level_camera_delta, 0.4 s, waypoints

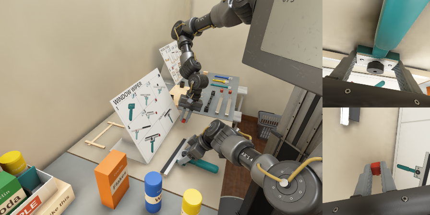R 128 533 789, -24 97 -6, -96 -24 12, 17. L 112 576 575, -49 83 27, -48 0 -87, 71. Base. Camera 594, 1 51 86, 100 -2 0

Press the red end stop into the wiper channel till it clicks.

R507502500493535496483 L500500500500500500491 B500500500
